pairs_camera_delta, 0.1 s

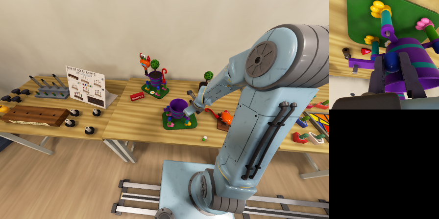R 164 13 688, -17 41 90, -81 46 -36, 22. Base. Camera 692, 0 -63 -78

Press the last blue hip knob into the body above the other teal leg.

position x=+0 y=+12 z=+13 rotation rx=+0.1 ry=+0.4 rz=+1.4 grip=-10 | base forward=+0 left=+0 turn_left=+0.0
